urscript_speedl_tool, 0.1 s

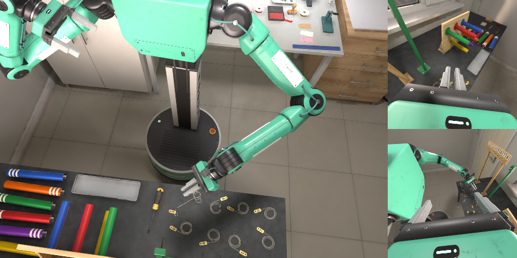R -320 580 596, 82 53 -23, -19 -13 -97, 110. L -32 1005 260, -75 55 -37, -42 4 90, 11. Camera 1343, 0 89 46, 100 0 0

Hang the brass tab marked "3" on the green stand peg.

speedl(in_tool([-0.002, 0.004, 0.000, 0.00, 0.00, 0.00]), a=5) # right
rq_move(0) # right
speedl(in_tool([-0.071, 0.008, 0.169, -0.24, -0.42, 0.44]), a=5) # left
rq_move(218) # left
